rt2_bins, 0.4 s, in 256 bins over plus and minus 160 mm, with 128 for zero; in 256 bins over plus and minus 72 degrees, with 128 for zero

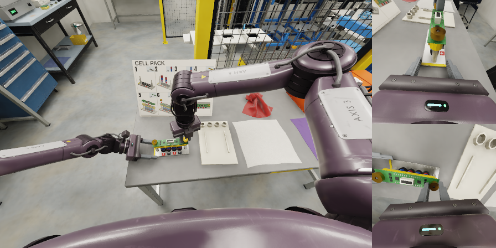R 445 -35 96, 0 0 -100, 26 -97 0, 23. L 445 114 16, 0 -89 -45, -100 -1 0, 64. Base. Head -6 53. Camera 131 -5 623, 60 -6 -80, -10 -100 0

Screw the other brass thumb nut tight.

0 128 128 128 128 128 127 171 128 128 128 128 128 128 130 128 128 128 128 128
